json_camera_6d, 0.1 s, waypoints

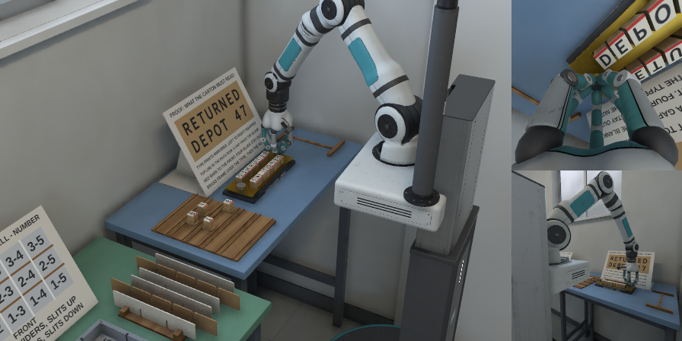R 74 -75 2385, 1 86 52, -83 -28 49, 16, tips 0 -16 146, 15 -6 146, 9 13 146, -10 14 147, -17 -5 147. Base. Camera 1220, -1 -86 -51
{"arm": {"position": [0.074, -0.075, 2.385], "rotation": [-0.565, 0.433, -0.703, -0.825, -0.283, 0.488], "gripper": 0.016, "thumb": [0.000, -0.016, 0.146], "index": [0.015, -0.006, 0.146], "middle": [0.009, 0.013, 0.146], "ring": [-0.010, 0.014, 0.147], "little": [-0.017, -0.005, 0.147]}, "base": [0.000, 0.000, 0.000]}

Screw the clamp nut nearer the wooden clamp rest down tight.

{"arm": {"position": [0.075, -0.067, 2.388], "rotation": [-0.878, 0.258, -0.404, -0.479, -0.447, 0.755], "gripper": 0.017, "thumb": [0.000, -0.017, 0.146], "index": [0.017, -0.004, 0.147], "middle": [0.009, 0.013, 0.147], "ring": [-0.010, 0.014, 0.147], "little": [-0.016, -0.005, 0.146]}, "base": [0.000, -0.001, 0.000]}
